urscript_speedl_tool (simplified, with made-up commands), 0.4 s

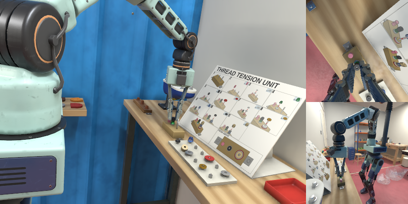R 119 301 947, 0 100 1, 100 0 5, 15. Base. Camera 372, 3 27 96, 99 -12 0

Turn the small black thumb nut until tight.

speedl(in_tool([0.000, 0.000, 0.000, 0.01, 0.00, 0.81]), a=5)
rq_move(238)
set_base([0.000, 0.000, 0.000])
